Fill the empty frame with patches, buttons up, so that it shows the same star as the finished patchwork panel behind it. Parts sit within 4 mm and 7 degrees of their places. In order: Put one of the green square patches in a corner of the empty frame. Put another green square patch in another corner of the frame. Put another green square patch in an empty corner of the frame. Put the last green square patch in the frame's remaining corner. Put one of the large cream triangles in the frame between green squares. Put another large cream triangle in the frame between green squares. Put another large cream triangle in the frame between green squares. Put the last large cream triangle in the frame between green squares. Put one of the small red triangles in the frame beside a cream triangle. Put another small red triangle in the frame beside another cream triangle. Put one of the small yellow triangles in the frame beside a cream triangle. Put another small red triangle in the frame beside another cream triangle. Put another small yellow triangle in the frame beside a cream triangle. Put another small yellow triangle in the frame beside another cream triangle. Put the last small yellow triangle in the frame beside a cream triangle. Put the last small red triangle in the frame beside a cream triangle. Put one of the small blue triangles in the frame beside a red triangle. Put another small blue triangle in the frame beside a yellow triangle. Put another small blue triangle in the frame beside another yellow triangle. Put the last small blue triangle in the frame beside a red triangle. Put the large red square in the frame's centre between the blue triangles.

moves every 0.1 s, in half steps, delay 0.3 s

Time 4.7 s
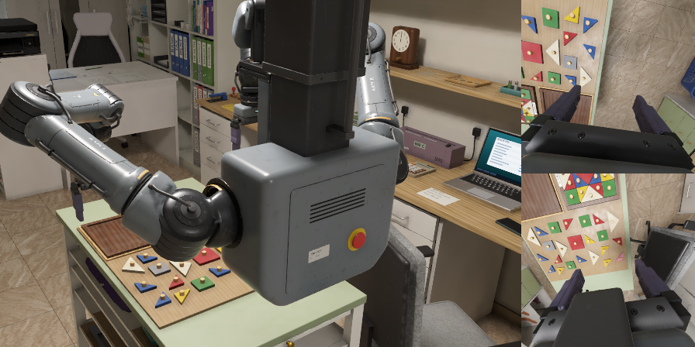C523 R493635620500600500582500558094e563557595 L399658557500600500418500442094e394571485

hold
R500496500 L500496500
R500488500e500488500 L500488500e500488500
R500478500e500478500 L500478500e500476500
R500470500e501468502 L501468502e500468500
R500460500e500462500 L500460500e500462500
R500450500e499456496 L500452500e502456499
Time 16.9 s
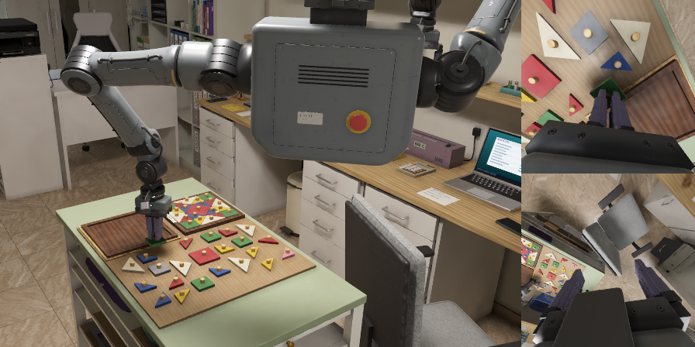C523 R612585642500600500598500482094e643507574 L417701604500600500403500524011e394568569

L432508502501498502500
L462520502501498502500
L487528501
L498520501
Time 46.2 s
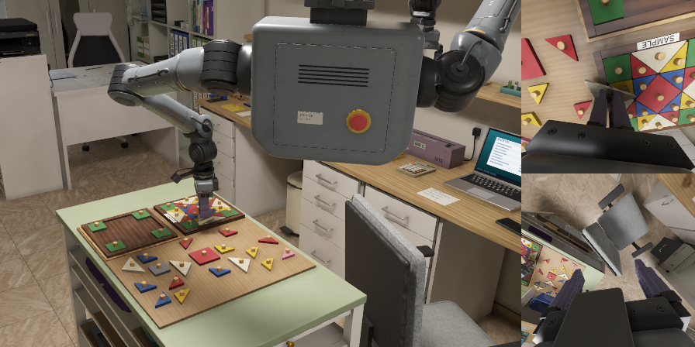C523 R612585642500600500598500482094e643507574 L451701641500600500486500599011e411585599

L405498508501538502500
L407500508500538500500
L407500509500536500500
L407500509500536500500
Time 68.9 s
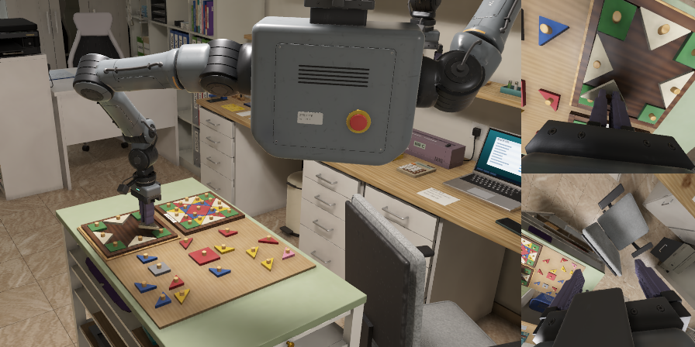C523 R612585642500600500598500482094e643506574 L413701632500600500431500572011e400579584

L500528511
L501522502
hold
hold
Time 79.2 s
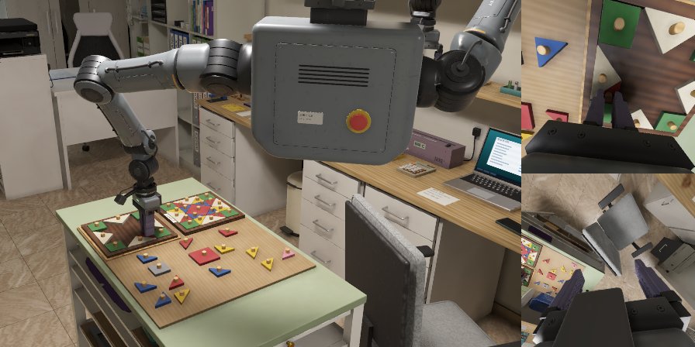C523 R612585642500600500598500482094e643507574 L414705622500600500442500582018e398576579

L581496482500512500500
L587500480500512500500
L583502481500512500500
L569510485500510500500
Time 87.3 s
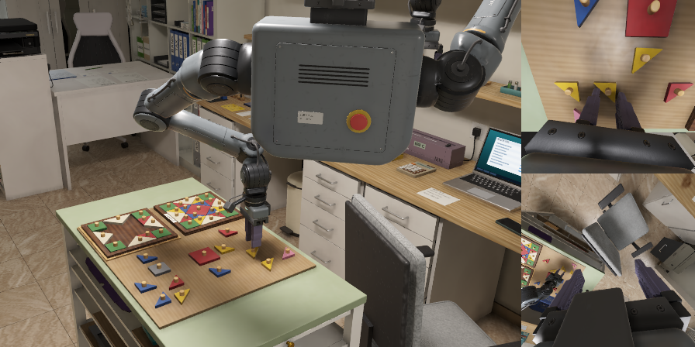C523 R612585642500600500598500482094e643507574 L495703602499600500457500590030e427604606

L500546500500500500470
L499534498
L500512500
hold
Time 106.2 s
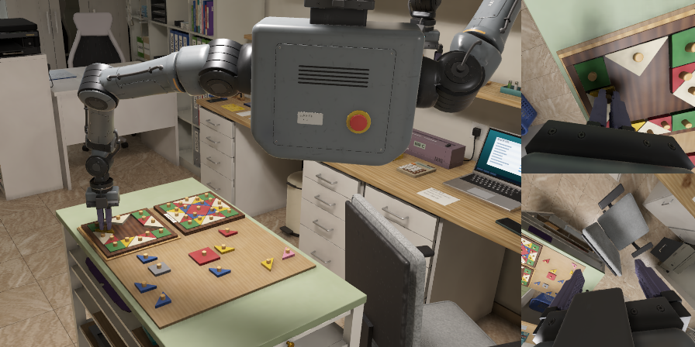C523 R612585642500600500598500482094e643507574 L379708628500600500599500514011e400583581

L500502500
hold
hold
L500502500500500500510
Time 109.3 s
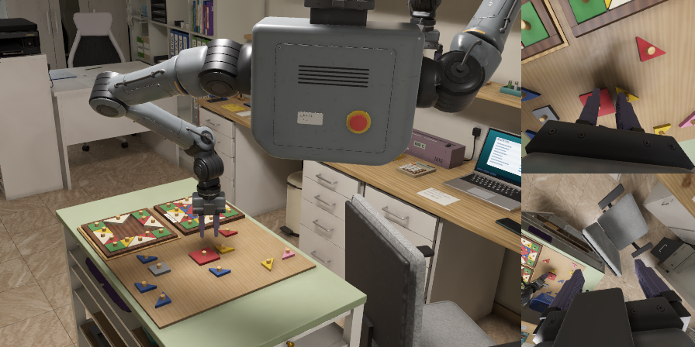C523 R612585642500600500598500482094e643507574 L467701607499600501600501510030e407592589

hold
L498500501500500500500
hold
hold
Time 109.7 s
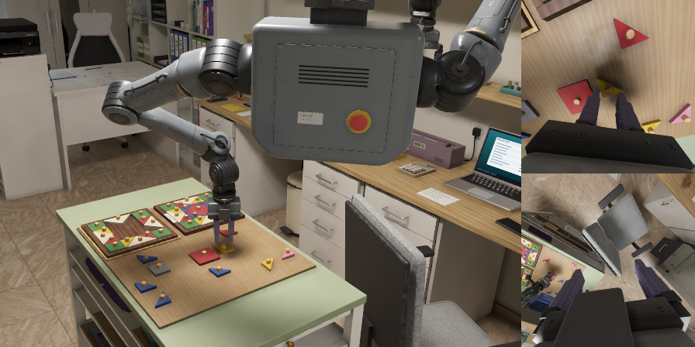C523 R612585642500600500598500482094e643507574 L474703606500600500600500509030e410595592

L497524499
L497546499500500500470
L501536497
L503512501
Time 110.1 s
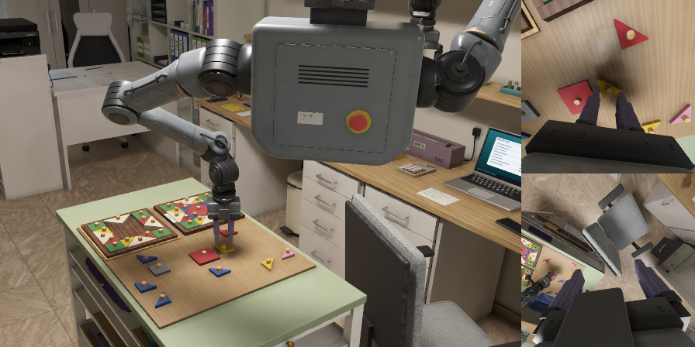C523 R612585642500600500598500482094e643507574 L473706606500600500600500509030e411596592

L499502503
hold
hold
hold
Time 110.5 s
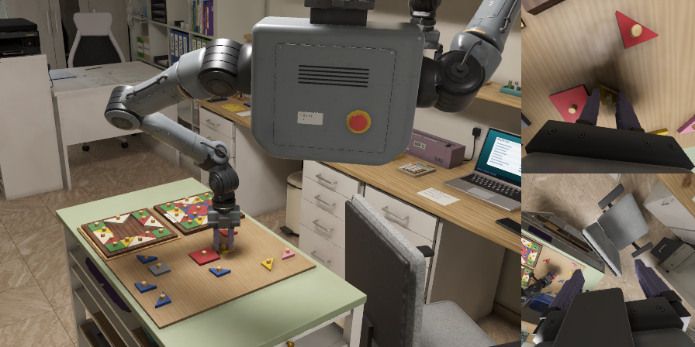C523 R612585642500600500598500482094e643507574 L473710606500600500600500509016e412599592

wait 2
L500478500500498500500
L498460501500494500500
L482458509500482500500
L466464517500470500500
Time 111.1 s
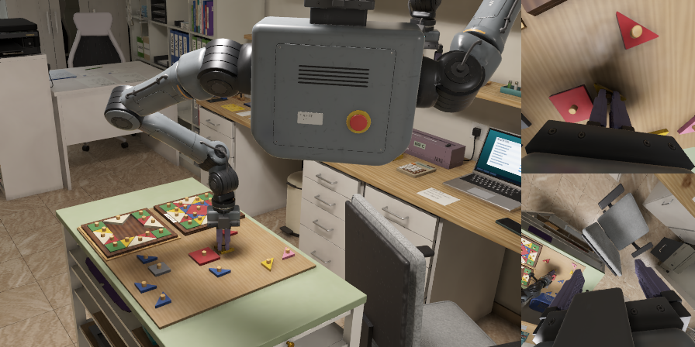C523 R612585642500600500598500482094e643507574 L473710606500600500600500509011e411598592

L450478527500464500500
L440494533500462500500
L434500536500462500500
L430500535500464500500
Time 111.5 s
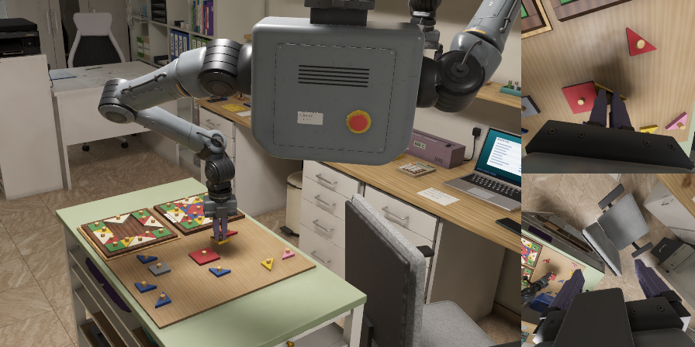C523 R612585642500600500598500482094e643507574 L468701609500600500597500526011e406591589

L429500538500464500500
L429500538500464500500
L431500537500462500500
L431500537501462502500
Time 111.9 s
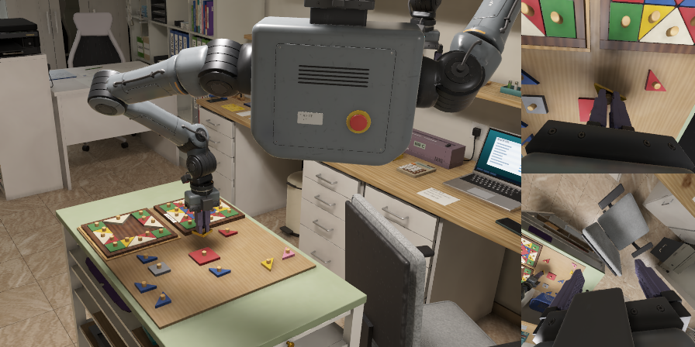C523 R612585642500600500598500482094e643507574 L453701617500600500585500553011e402585585

L431500537501464502500
L431500537500464500500
L429498538502464499500
L431500537500464500500
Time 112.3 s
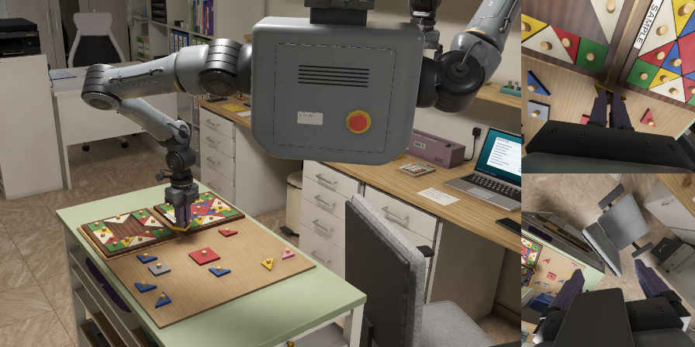C523 R612585642500600500598500482094e643507574 L437701625499600500566501575011e401582583

L431500537500462500500
L431500539501462502500
L431500537501464502500
L431498537500464500500e509504518
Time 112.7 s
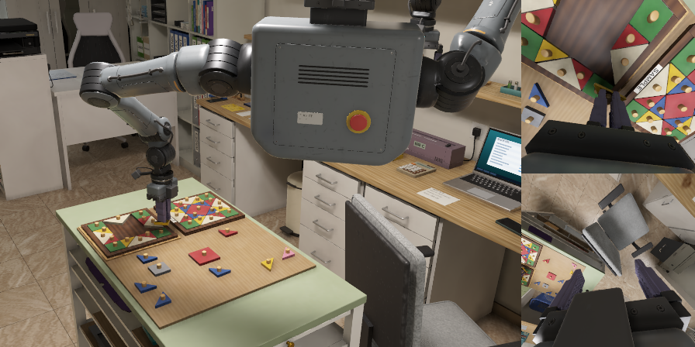C523 R612585642500600500598500482094e643507574 L422701633500600500542500591011e401582583

L432498534500462500500
L436500535503464501500
L449504528500466500500
L462508523500470500500
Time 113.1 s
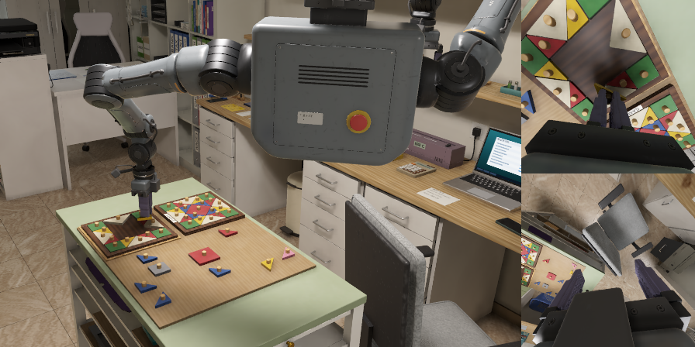C523 R612585642500600500598500482094e643507574 L406701642500600500515500599011e403583586

L475518514501482502500
L489528504501492502500
L498522501500496500500
hold
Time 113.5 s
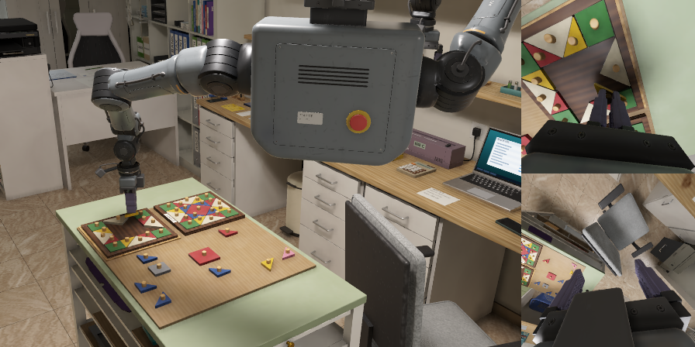C523 R612585642500600500598500482094e643507574 L395702648500600500490500600011e406588590

hold
hold
L500508500
L499518503500502500500
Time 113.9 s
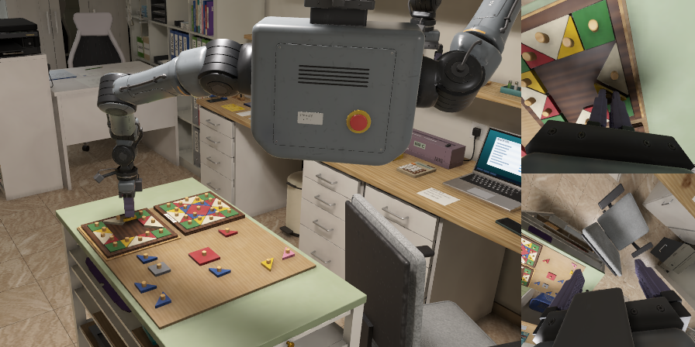C523 R612585642500600500598500482094e643507574 L395706648500600500487500599011e407590591

L500516506
L498508507
L498504505
L498504501
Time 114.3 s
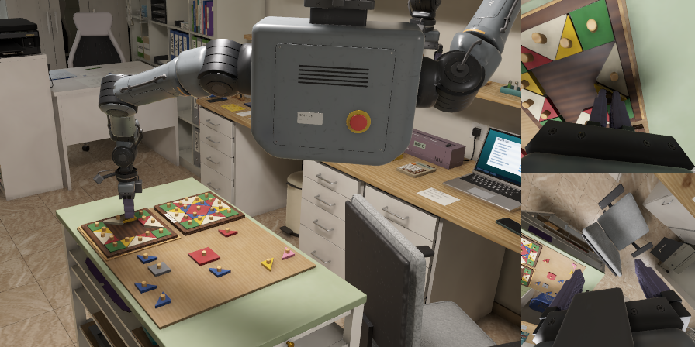C523 R612585642500600500598500482094e643507574 L395708648500600500488500599011e409592593

hold
hold
L500502500500500500510
L500502500500500500507
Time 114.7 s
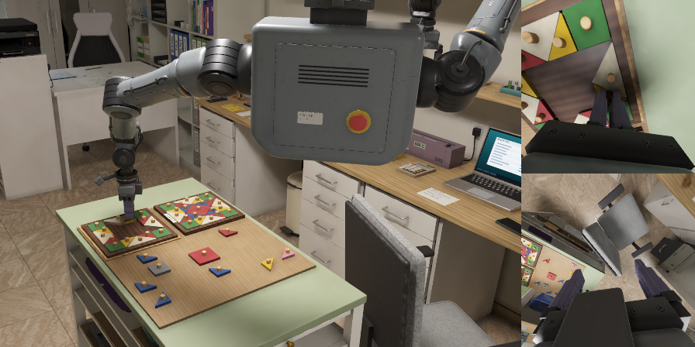C523 R612585642500600500598500482094e643507574 L394709649500600500488500599011e410593593

hold
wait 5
L502498499
L502480499
L504462499500502500500
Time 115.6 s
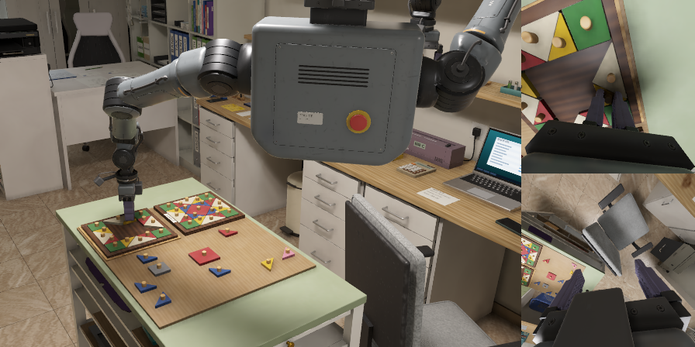C523 R612585642500600500598500482094e643507574 L394709649500600500488500599018e410593594

L519460488500510500500
L544470475500516500512
L565486463500518500500
L578496458500520500500
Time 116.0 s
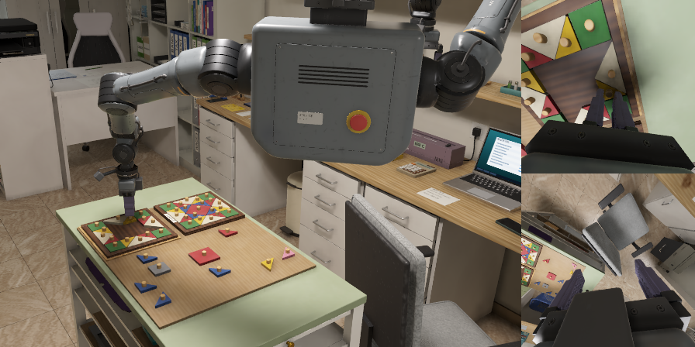C523 R612585642500600500598500482094e643507574 L396703648500600500492500600018e406588590

L587500452500520500500
L592502448499520498500
L592502448499520498500
L592500450500518500500
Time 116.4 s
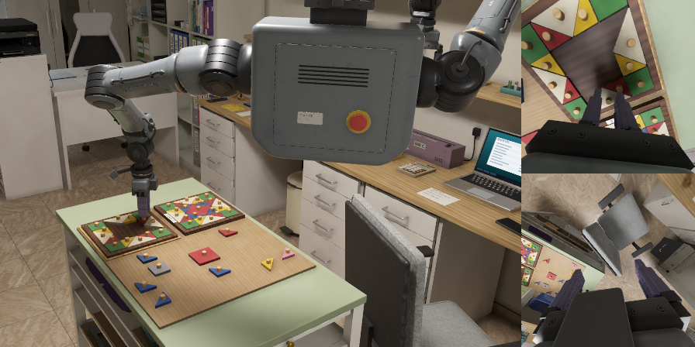C523 R612585642500600500598500482094e643507574 L413701639499600500507500600030e401583584

L592500450500520500500
L592502450497520499500
L592502450497518499500e509514514
L592500450500518500500e509516514
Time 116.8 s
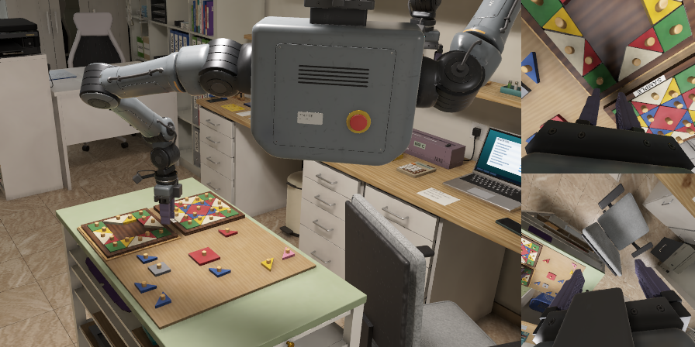C523 R612585642500600500598500482094e643507574 L434701627499600501522500598030e400583582

L590500451500520500500e515524516
L590502449500520500500e520532520
L592500450500520500500
L592500448499520498500
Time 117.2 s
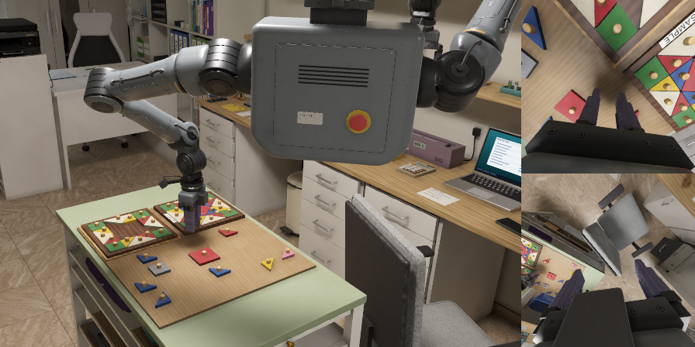C523 R612585642500600500598500482094e643507574 L454701616499600500536500593030e403587585

L592502448499518498500
L590502449498518501500
L592500450498520501500
L592500450500520500500
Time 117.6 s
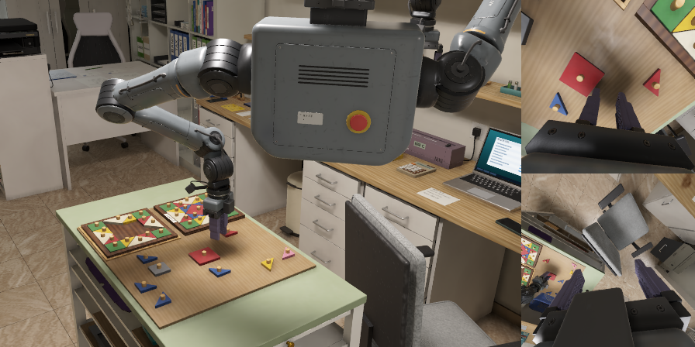C523 R612585642500600500598500482094e643507574 L475701604500600500550500587030e410596590

L588500450500520500500
L583502454500520500500e577552535
L569510463500516500500
L551518472500514500500
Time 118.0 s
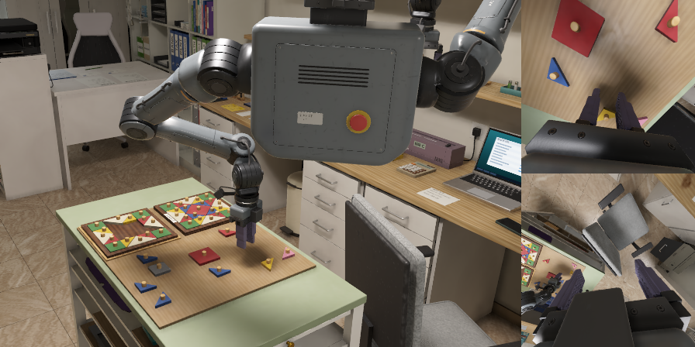C523 R612585642500600500598500482094e643507574 L495701593500600500563500578030e424610597

L525514482
L509504495500502500500
hold
hold
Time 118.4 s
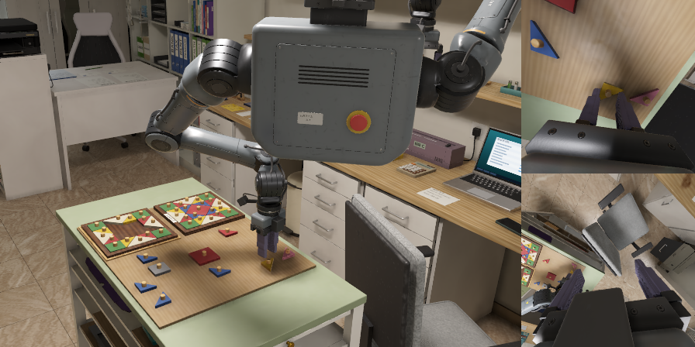C523 R612585642500600500598500482094e643507574 L507704586500600500570500571030e436618601

L498524501
L499544503500500500470
L498534501
L500512500
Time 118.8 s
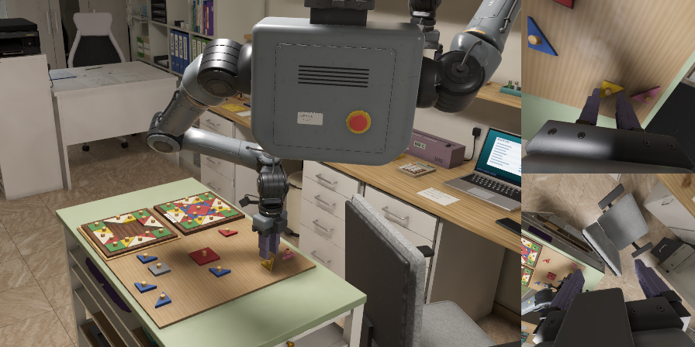C523 R612585642500600500598500482094e643507574 L507706587500600500570500571030e436618600

L500502500
hold
hold
hold
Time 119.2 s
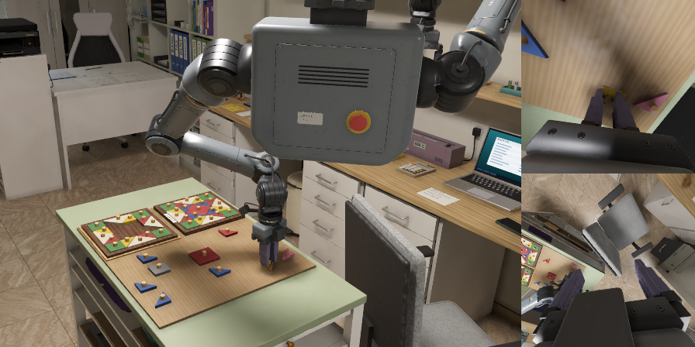C523 R612585642500600500598500482094e643507574 L507710587500600500570500571012e435619599

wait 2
L500480500500498500500
L496460501500494500500
L479458512500482500500
L461466521500470500500
L440480529498466501500
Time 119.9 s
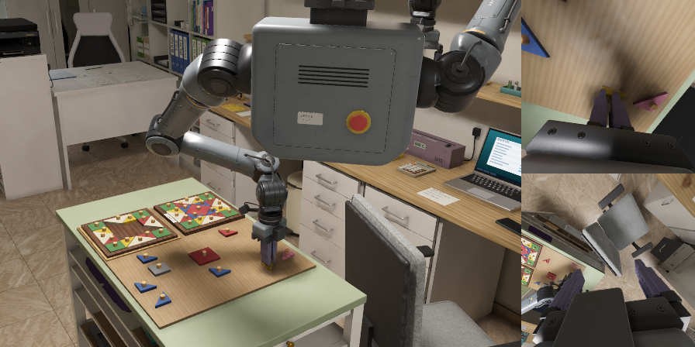C523 R612585642500600500598500482094e643507574 L507707587500600500569500572011e435618600

L430494535498464501500
L422500538500464500500
L419500539502464499500
L418500542502464499500
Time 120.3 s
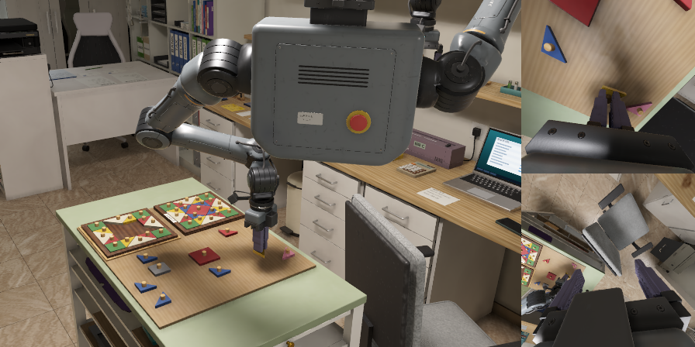C523 R612585642500600500598500482094e643507574 L496701592500600499552501586011e423610596

L418500542500464500500
L419500541500464500500
L419500541500464500500
L417500540500464500500
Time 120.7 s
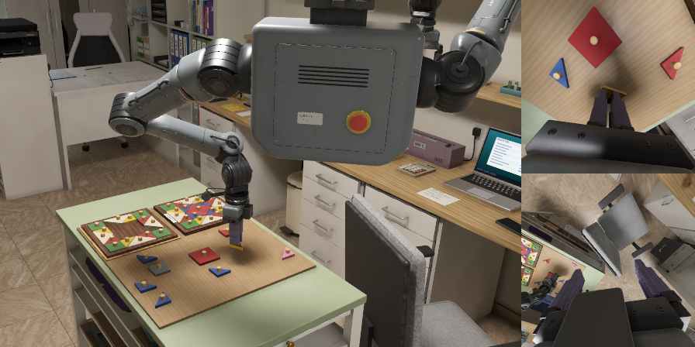C523 R612585642500600500598500482094e643507574 L478701601500600500525500597011e410599589

L418498542500464500500
L419498541500464500500
L419500541501464502500
L417500540501464502500
